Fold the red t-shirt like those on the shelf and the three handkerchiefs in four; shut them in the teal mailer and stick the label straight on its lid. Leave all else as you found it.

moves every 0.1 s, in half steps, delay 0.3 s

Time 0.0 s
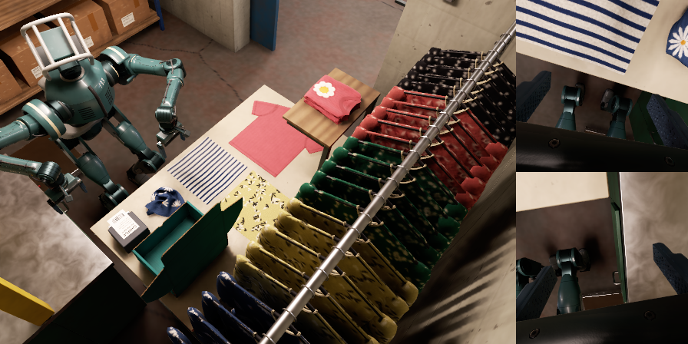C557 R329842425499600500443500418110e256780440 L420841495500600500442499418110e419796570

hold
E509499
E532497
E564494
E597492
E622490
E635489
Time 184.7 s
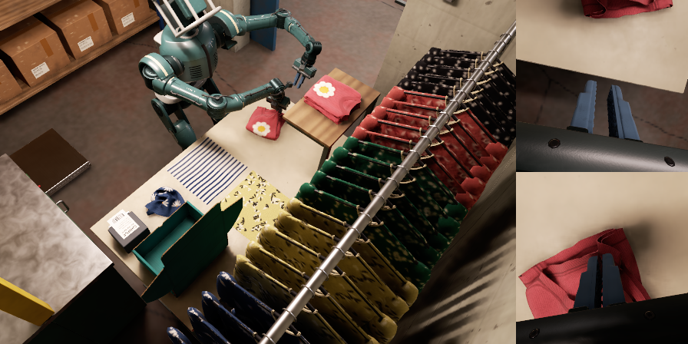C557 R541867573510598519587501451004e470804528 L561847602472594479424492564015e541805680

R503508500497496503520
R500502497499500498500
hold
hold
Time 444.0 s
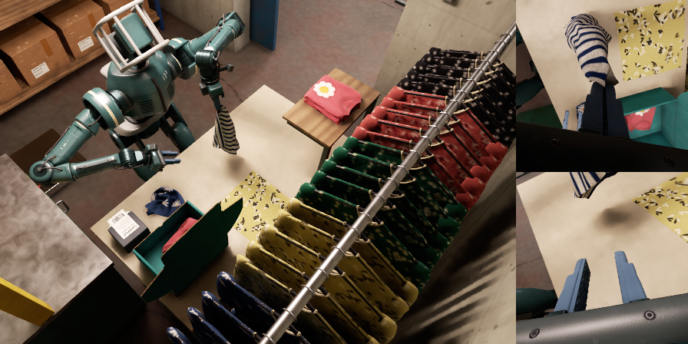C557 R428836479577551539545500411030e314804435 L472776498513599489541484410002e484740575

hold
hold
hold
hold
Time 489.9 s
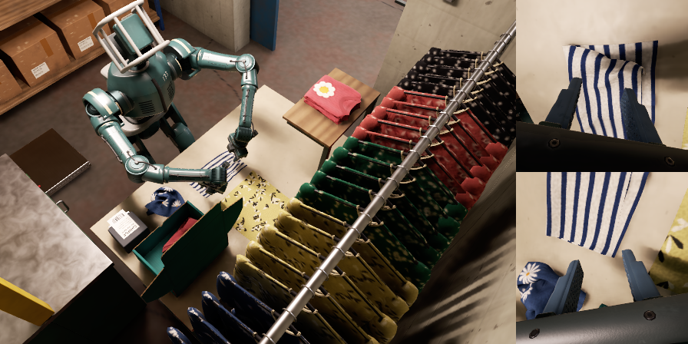C557 R460861455473592527593532483046e401800440 L483859501477596516537523410046e500779563

R513506512500474487500 L477504507488530495500
R516506515500472487500 L479508503489530494500
R516508518500472487500 L477508501491530492500
R514508517498472489500 L474508501491530492500
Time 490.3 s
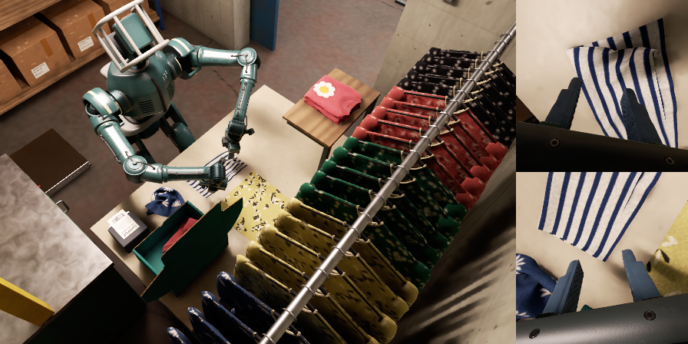C557 R462861456478595523597523501046e400800440 L479859504484598509516511402046e501776568

R514508517498472489500 L474508501491532492500
R516508518498472489500 L476508500492532494500
R516508518498472489500 L476506500492530494500
R517508517498472489500 L474508501491530492500e494490490
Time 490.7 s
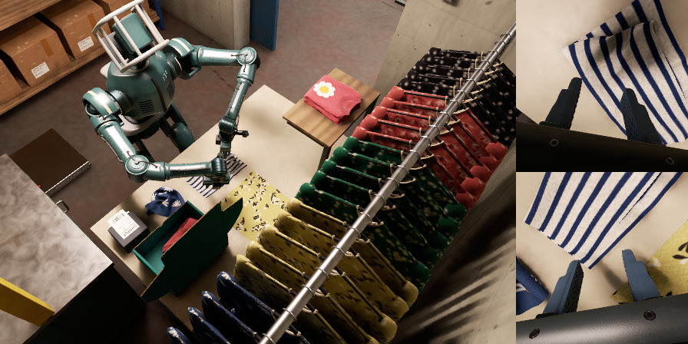C557 R465863460482597518597514522046e402800441 L473861504491600504493504400046e501776567

R517508517498472489500 L474508501491532492500
R516508518498472489500 L476508500491532492500
R517510522498474489500 L476510494493530492500
R519514526496474490500 L474514485496530493500
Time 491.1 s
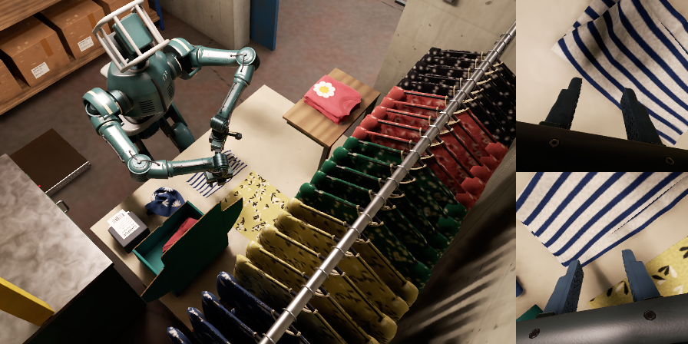C557 R469864464487598513590506542046e403801443 L468863504497600499469498405046e500775565

R519520528496474493500 L470518478499532493500
R520522533495474494500 L471522472500532494500
R522522534495474494500e522500523 L472522471500532494500
R520520533496476495500 L476520473500530494500
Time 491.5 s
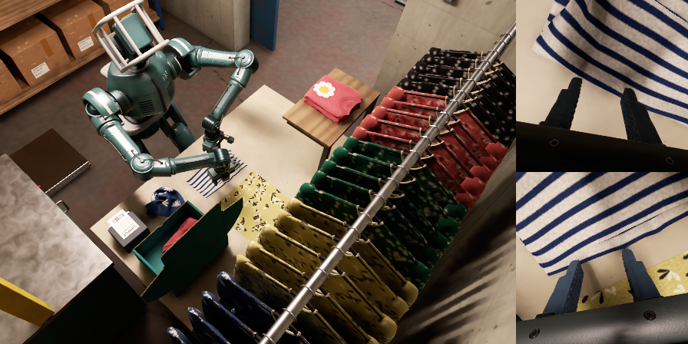C557 R473867469492599509580501560046e406803445 L462866501502600496447497415046e498776559

R511512519497486497500 L486512483502520496500
L495504494
R500500500
R500500500500500500500
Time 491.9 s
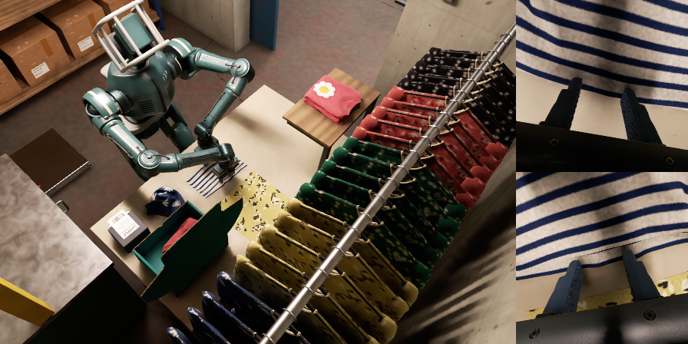C557 R477872476494600505569501572046e410803450 L457870496505600496431501428046e494778551

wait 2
R503504500 L498504501
R506512500 L497514503
R507516499499500498500 L495518504498500501500
R504512499 L498512501
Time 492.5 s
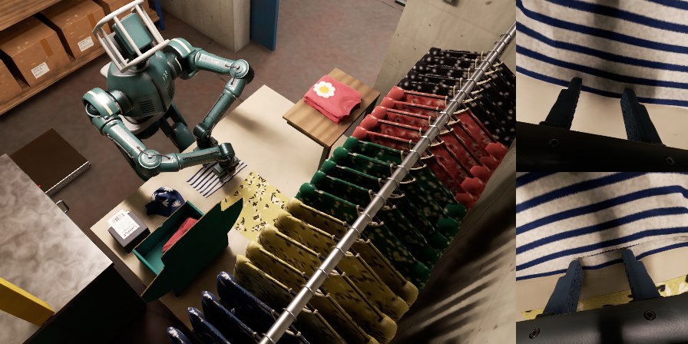C557 R477872476494600505569501572046e410804450 L457870496505600496431501428046e494779550

R500508500 L500506500
R498506501 L500506500
R498506501 L500506500
R500506500 L500506500
